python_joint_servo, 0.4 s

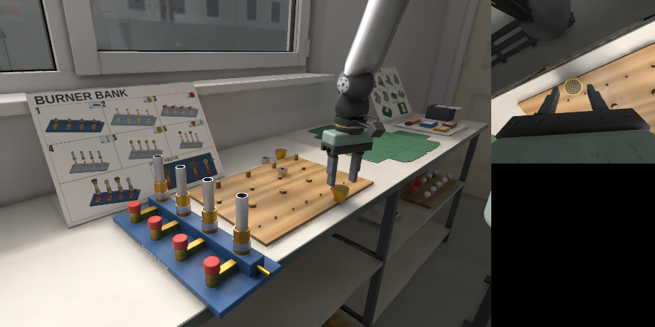R joints 60 35 -9 128 17 18 7, 191 -362 68, 0 0 -100, 100 0 0, 54. Torso joints 543. Base. Camera 655 156 358, -35 -86 -36, -93 37 1
arm.servo_j([1.042, 0.615, -0.154, 2.230, 0.298, 0.315, 0.123])
arm.gripper.move(0.054)
torso.move(0.543)
base.move(0.000, 0.000, 0.000)

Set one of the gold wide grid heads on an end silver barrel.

arm.servo_j([1.059, 0.658, -0.132, 2.222, 0.306, 0.278, 0.108])
